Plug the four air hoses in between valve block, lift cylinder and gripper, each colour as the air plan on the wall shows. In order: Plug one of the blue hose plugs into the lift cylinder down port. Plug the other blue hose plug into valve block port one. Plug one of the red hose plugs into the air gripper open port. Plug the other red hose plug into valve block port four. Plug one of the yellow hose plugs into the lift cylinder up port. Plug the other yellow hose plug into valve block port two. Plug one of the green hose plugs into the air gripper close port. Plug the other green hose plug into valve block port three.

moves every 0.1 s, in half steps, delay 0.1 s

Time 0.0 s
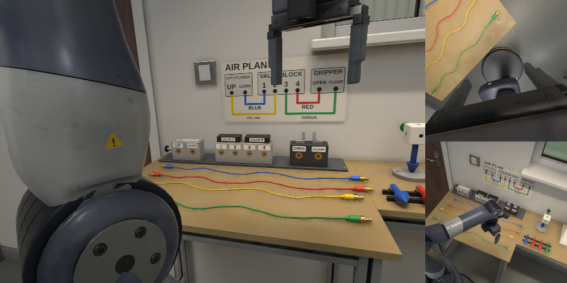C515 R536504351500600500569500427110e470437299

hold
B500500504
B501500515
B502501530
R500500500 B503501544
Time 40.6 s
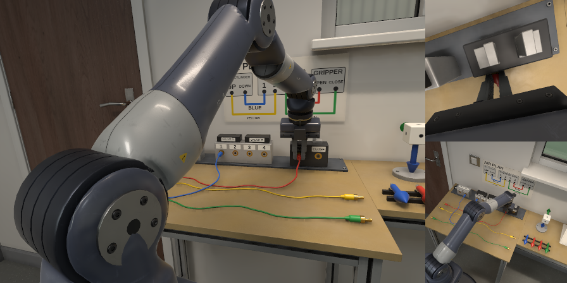C515 R565567444507597522595500469013e512477369

R499498498500500500517
hold
hold
hold
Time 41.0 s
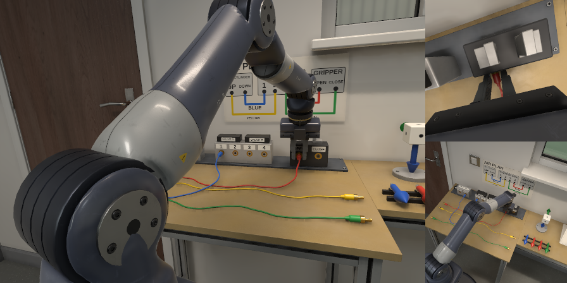C515 R564567444507597522595500469026e512477369

hold
hold
hold
hold
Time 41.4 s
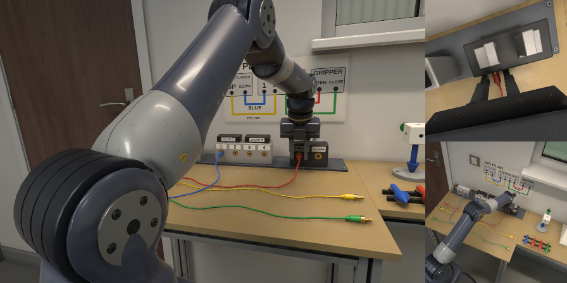C515 R565567444507597522595500469030e512477369

hold
hold
hold
hold
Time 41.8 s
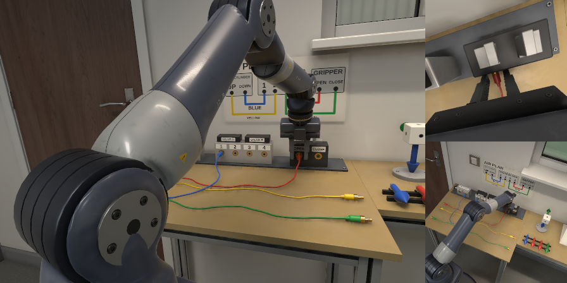C515 R565567444507597522595500469030e512477369

hold
hold
hold
hold
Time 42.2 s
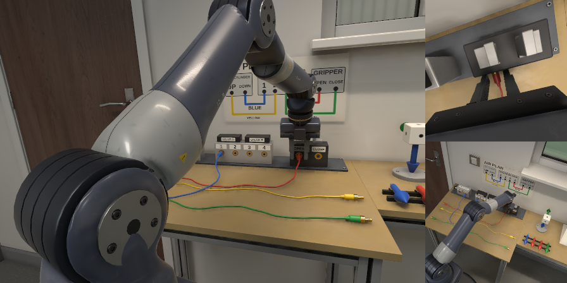C515 R565567444507597522595500469030e512477369

hold
hold
hold
hold
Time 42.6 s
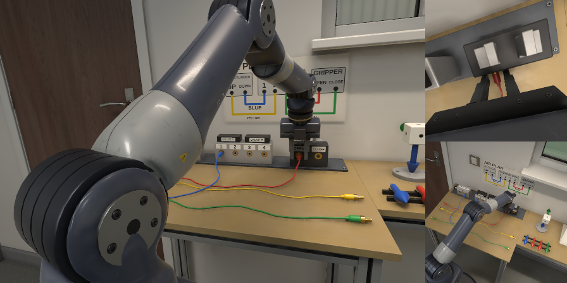C515 R565567444507597522595500469030e512477369

hold
hold
hold
hold
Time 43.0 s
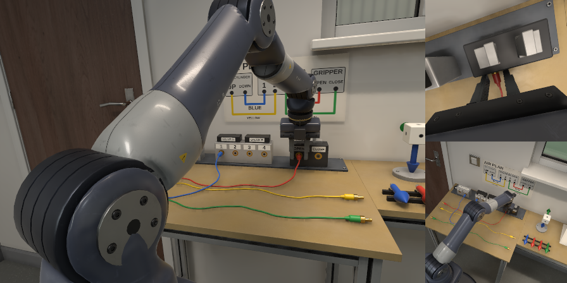C515 R565567444507597522595500469030e512477369

hold
hold
hold
hold
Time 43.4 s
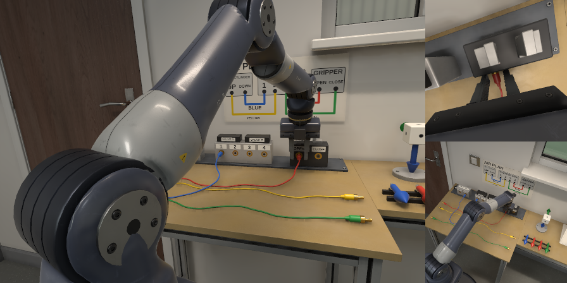C515 R565567444507597522595500469030e512477369

hold
hold
hold
hold
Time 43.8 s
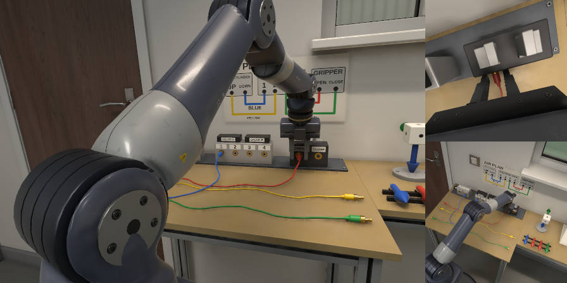C515 R565567444507597522595500469030e512477369

hold
hold
hold
hold
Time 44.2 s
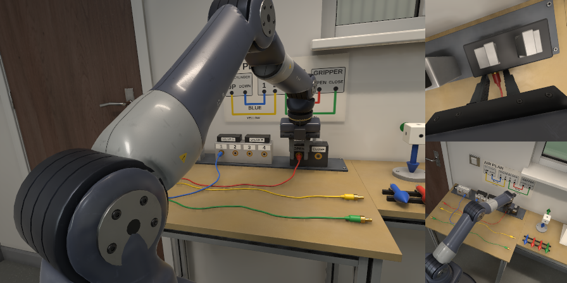C515 R565567444507597522595500469030e512477369

hold
hold
hold
hold
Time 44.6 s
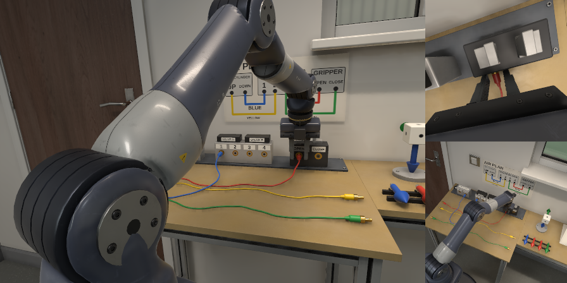C515 R565567444507597522595500469030e512477369

hold
hold
hold
hold
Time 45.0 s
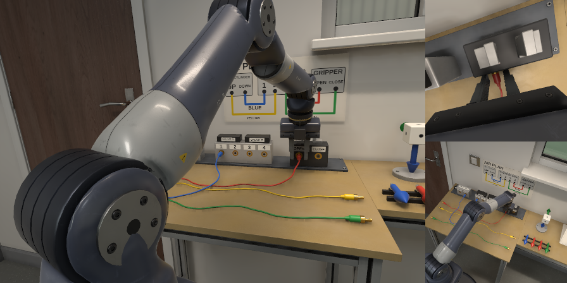C515 R565567444507597522595500469030e512477369

hold
hold
hold
hold
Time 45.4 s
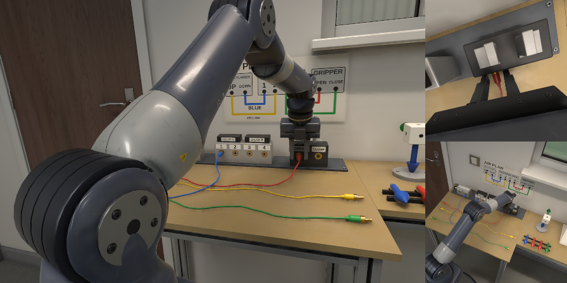C515 R565567444507597522595500469030e512477369

hold
hold
hold
hold
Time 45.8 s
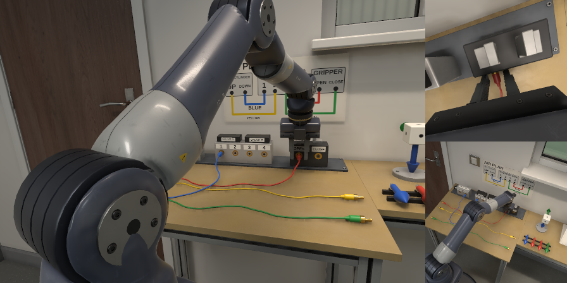C515 R565567444507597522595500469030e512477369

hold
hold
hold
hold
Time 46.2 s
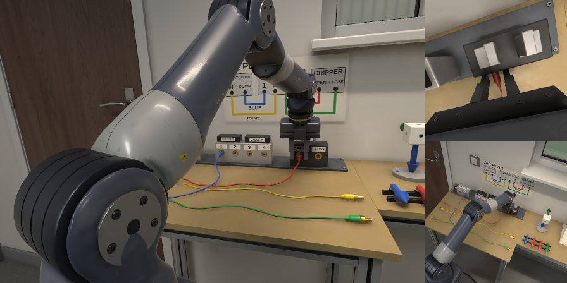C515 R565567444507597522595500469030e512477369

hold
hold
hold
hold
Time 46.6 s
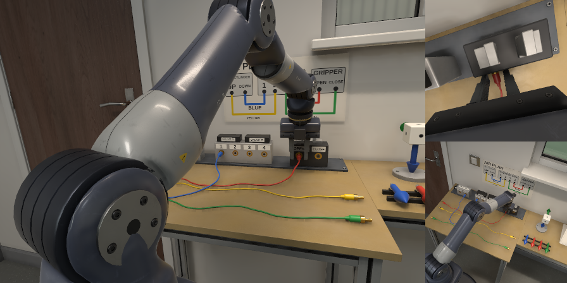C515 R565567444507597522595500469030e512477369

hold
hold
hold
hold
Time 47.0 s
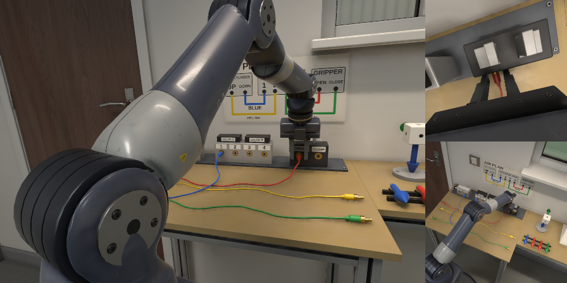C515 R565567444507597522595500469030e512477369

hold
hold
hold
hold
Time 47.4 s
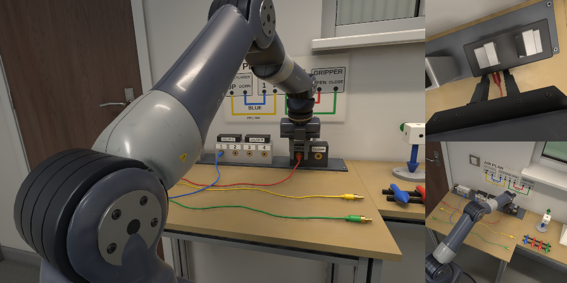C515 R565567444507597522595500469030e512477369

hold
hold
hold
hold
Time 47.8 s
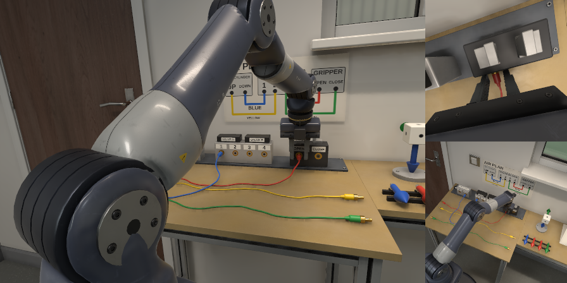C515 R565567444507597522595500469030e512477369

hold
hold
hold
hold
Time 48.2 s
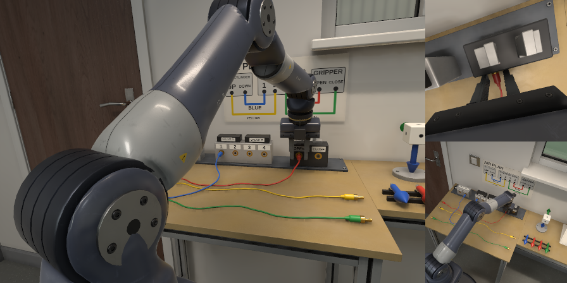C515 R565567444507597522595500469030e512477369

hold
hold
hold
hold
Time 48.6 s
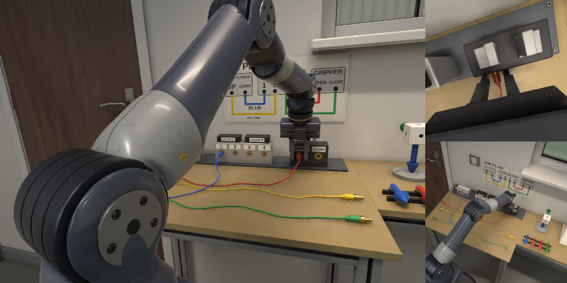C515 R565567444507597522595500469030e512477369

hold
hold
hold
hold
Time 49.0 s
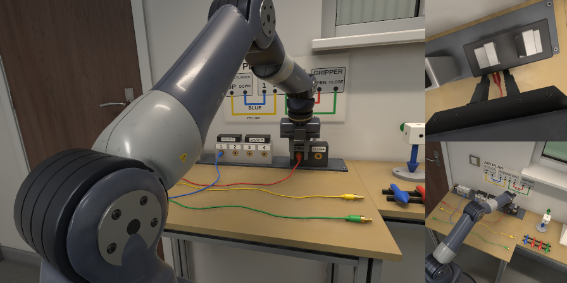C515 R565567444507597522595500469030e512477369

hold
hold
hold
hold
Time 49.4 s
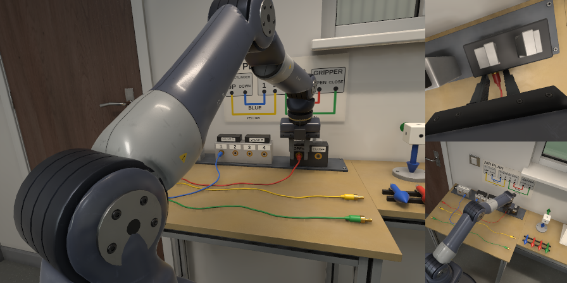C515 R565567444507597522595500469030e512477369

hold
hold
R494484492
R486468488500498500500
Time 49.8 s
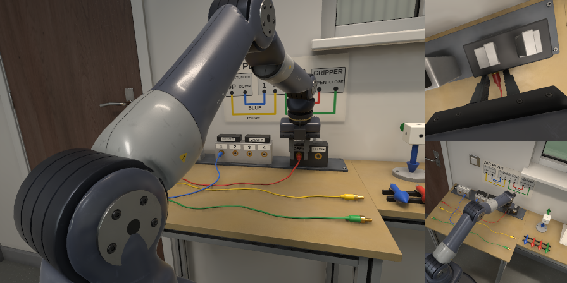C515 R565567444507597522595500469030e512477369

R473448485500492500500
R459440486500484500500
R429454494500476500500
R403480502500470500500
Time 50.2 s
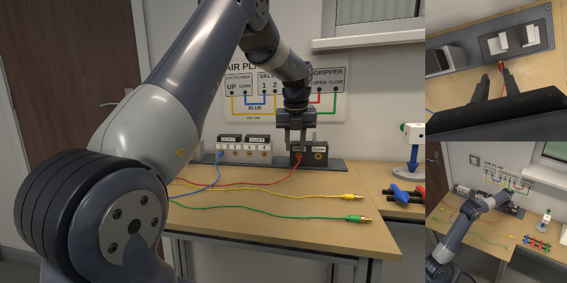C515 R559557441506597522597500475030e508469365

R394496507500466500500
R391498506500460500500
R391498506501456502500
R391498506501454502503
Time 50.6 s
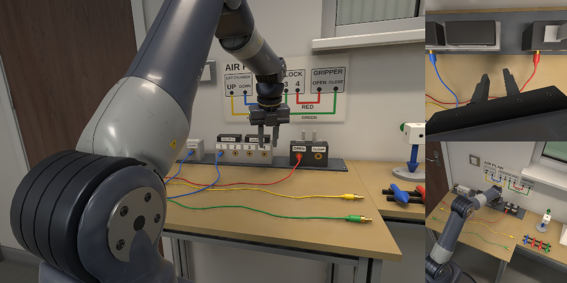C515 R536555443500597523600499502030e498461363

R388498506501452502500
R385498506500450500500
R385498506500450500500
R384500507501448502500
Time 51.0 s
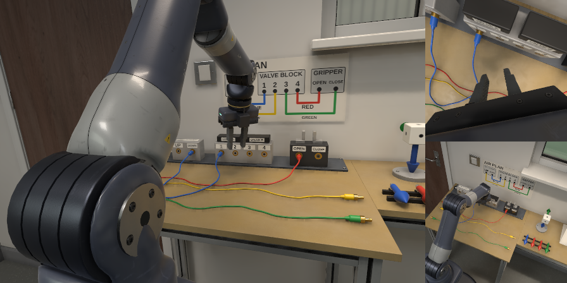C515 R512555445492597522593499537033e489458363

R385500506501448502500
R385498506501448502500
R382498505501450502500
R382500505500452503500
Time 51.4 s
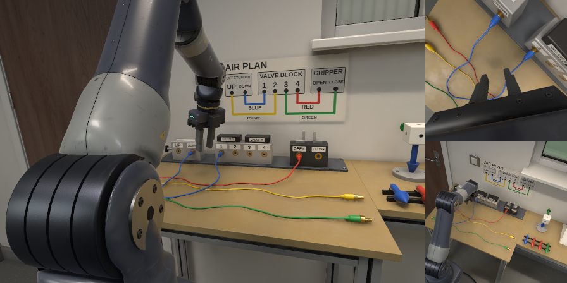C515 R486555447483597518571499570033e479457364

R384508504500456503500
R390520505501462502500
R406536503501470502500
R426544502501476502500
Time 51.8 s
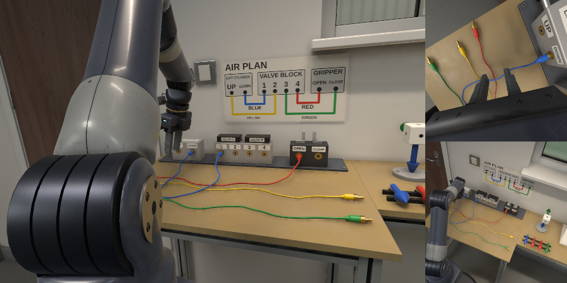C515 R461557449477597511544500590033e470459368

R452538500501484502500
R473526498
R489512499500498500500
R497502500
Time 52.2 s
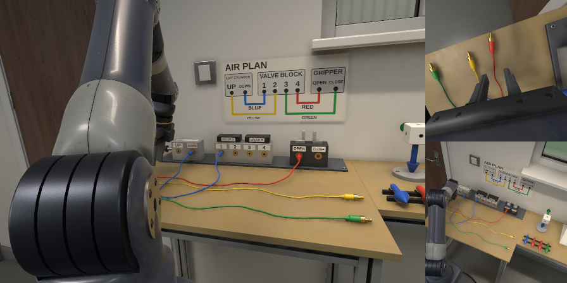C515 R449566449476597508532500595033e465463373

R502498499
hold
hold
hold
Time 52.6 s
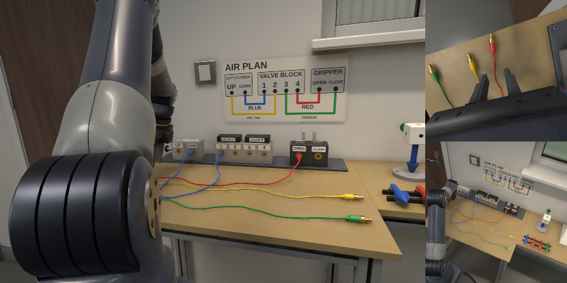C515 R448566449476597508532500595033e464464373

R503498498
hold
R503498498
hold
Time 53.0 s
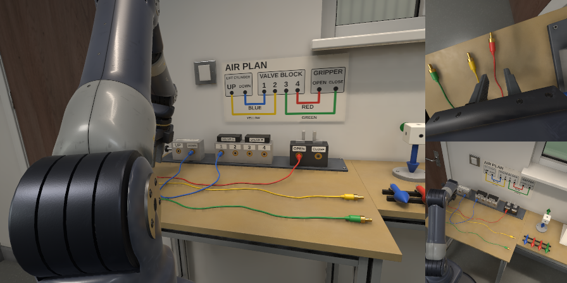C515 R449566449476597508532500595033e465464373

hold
hold
hold
hold
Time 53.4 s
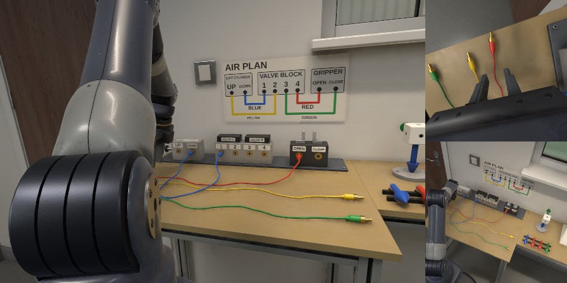C515 R449566449476597508532500595033e465464373

hold
hold
hold
hold
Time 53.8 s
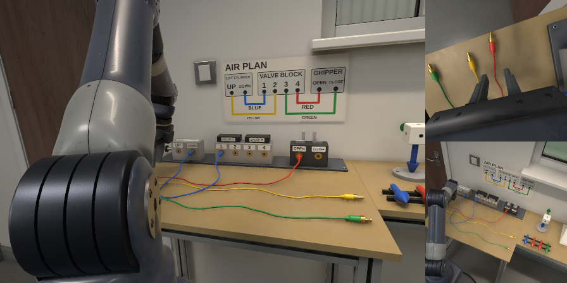C515 R449566449476597508532500595033e465464373

hold
hold
hold
hold
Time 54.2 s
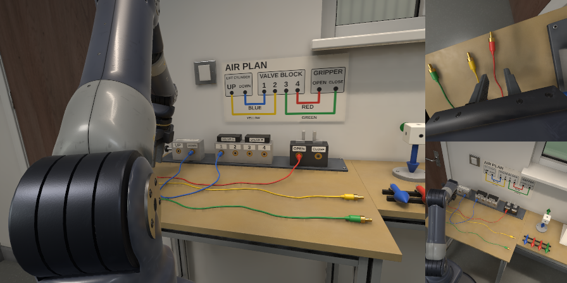C515 R449566449476597508532500595033e465464373

hold
hold
hold
hold
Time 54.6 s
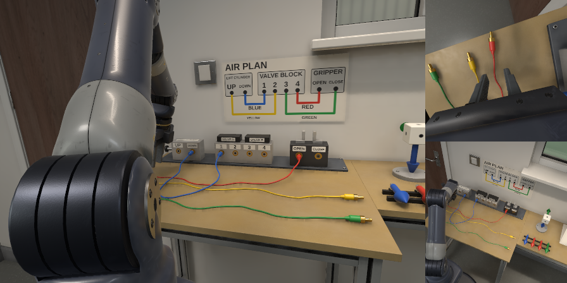C515 R449566449476597508532500595033e465464373

R487498503500504500500
R470498511500510500500
R449498519500520500500
R436498525501528502500
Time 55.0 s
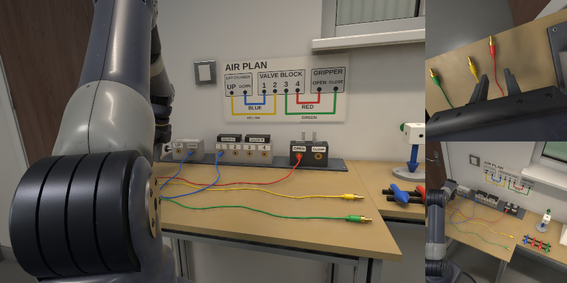C515 R446566451476597509535500594033e463464373

R446498522501524502500
R464500513500514500500
R482498506500506500500
hold
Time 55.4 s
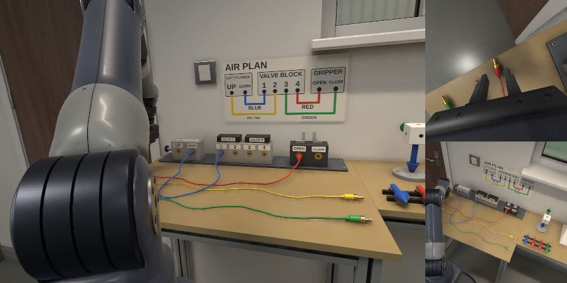C515 R434567456478597513550500586033e457467375

hold
hold
hold
hold
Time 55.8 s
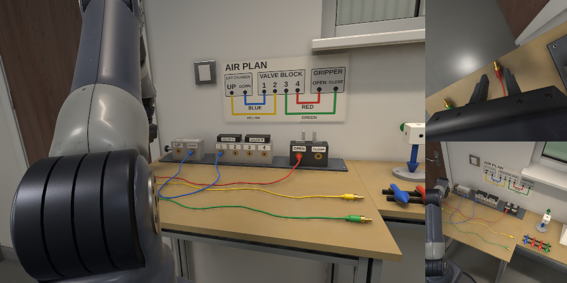C515 R433566456478597513551500586033e457467375

hold
hold
hold
hold
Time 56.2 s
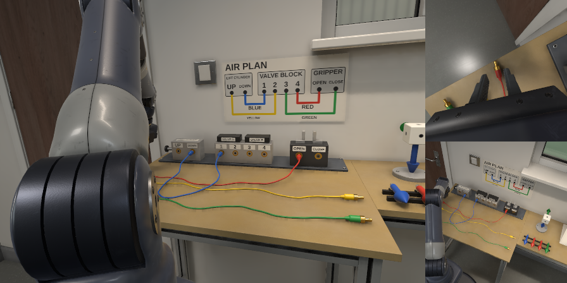C515 R433566456478597513551500586033e457467375

hold
hold
hold
hold
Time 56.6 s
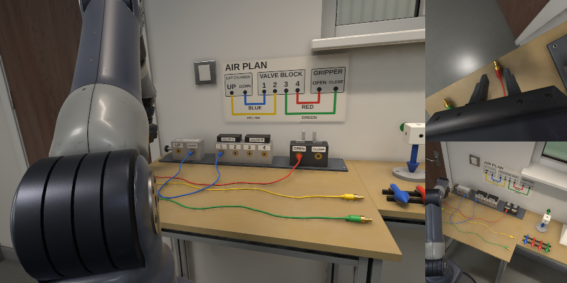C515 R433566456478597513551500586033e457467375

hold
hold
hold
hold
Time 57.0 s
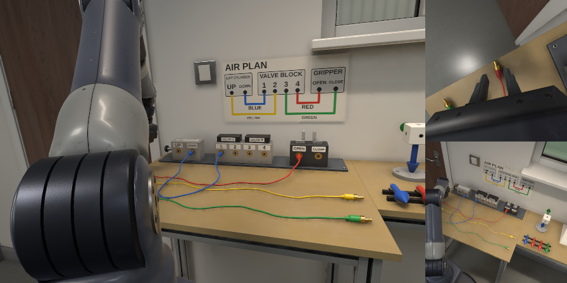C515 R433566456478597513551500586033e457467375

R502506499
R502516499
R502530499
R502538499
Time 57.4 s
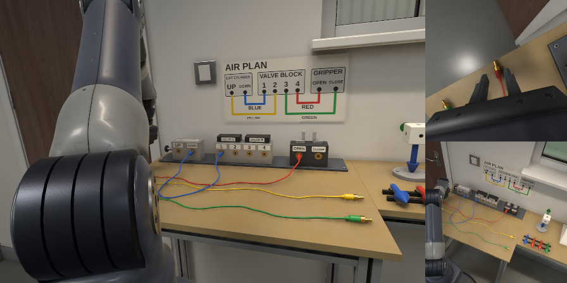C515 R433568456478597513551500586033e457468376

R502530499
R503520498
R502510499
R502504499
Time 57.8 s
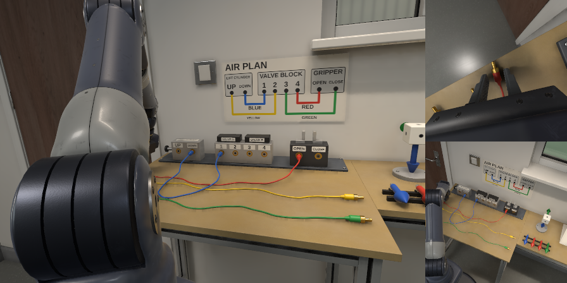C515 R434575456478597513551500586033e456471379

R500500497
hold
hold
R502498499500500500467
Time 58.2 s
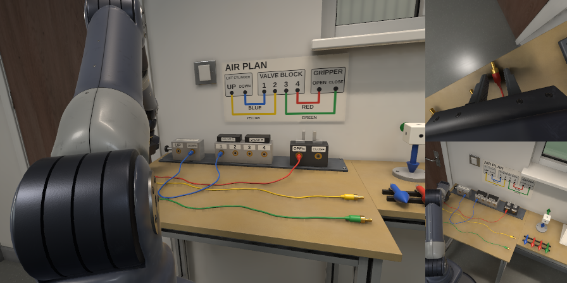C515 R434576456478597513551500586033e456471379

hold
hold
hold
hold
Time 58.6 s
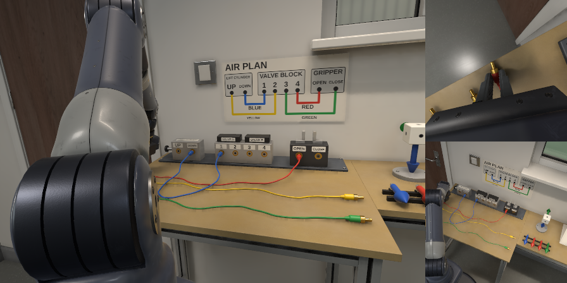C515 R434576456478597513551500586014e456471379

hold
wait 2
R505486496
R510468497
R520444497501508502500
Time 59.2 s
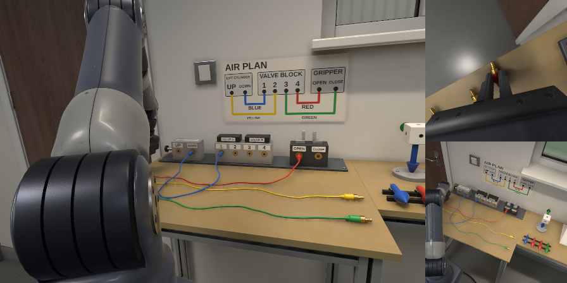C515 R434575456478597513551500586013e456471379

R532428495500518500500
R560432489500526500500
R585450485500532500500
R602470481500538500500
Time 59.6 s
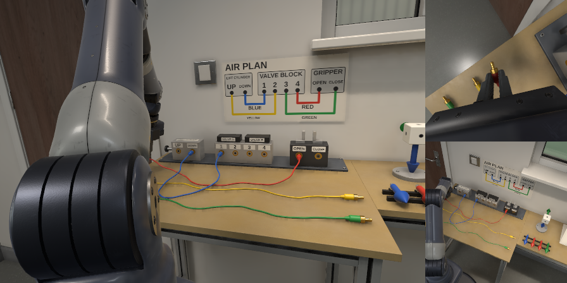C515 R442562455480597516561500579013e460463372

R611486480499544498500
R614494480499548498500
R614496480499548498500
R616494480500550500500
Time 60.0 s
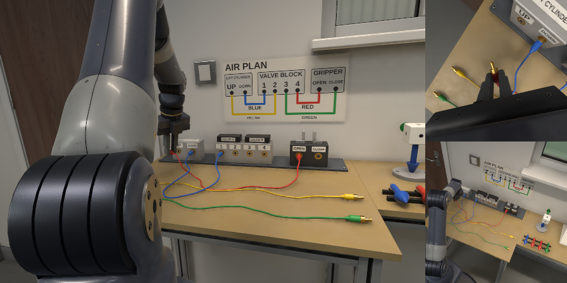C515 R465558451486597521583500556013e469457366

R615494479500552500500
R617496477499552498500
R617496477499552498500
R618496479499550498500
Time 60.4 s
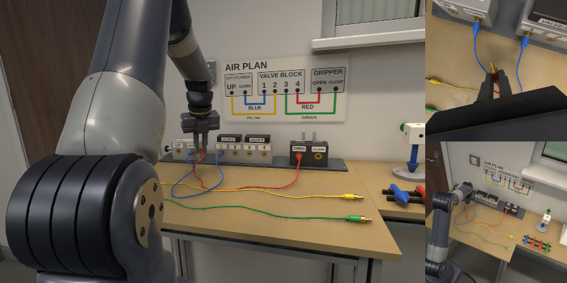C515 R490558447495597524598500520013e478455362

R616498480500548500500
R615508484500542500500
R607520490499536498500
R591536503499530498500
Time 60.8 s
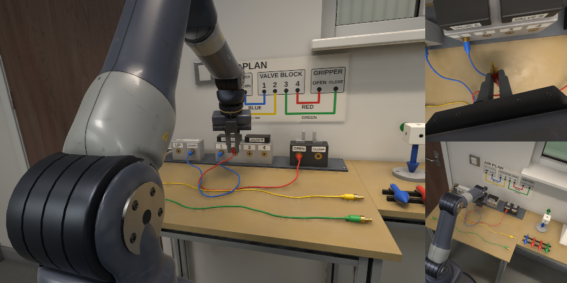C515 R516558443503597524599501484013e487456361

R569542514500522500500
R543532520502512499500
R522516518
R507506512
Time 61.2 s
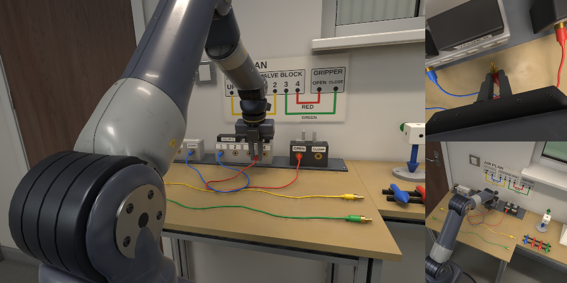C515 R532566445507597523594500467013e495464367

R501500504500500500500
R499498498
hold
hold
hold
